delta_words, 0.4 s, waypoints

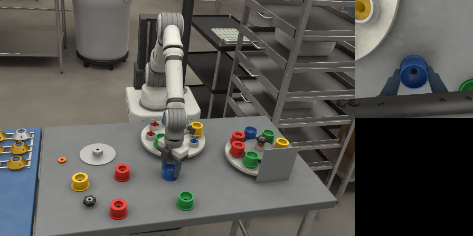R 59 883 1072, 0 100 0, 74 0 -67, 51. Base. Camera 912, 5 52 85, 100 -10 0

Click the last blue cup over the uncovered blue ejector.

R right 15 up 61 away 29 close 9 B500500500
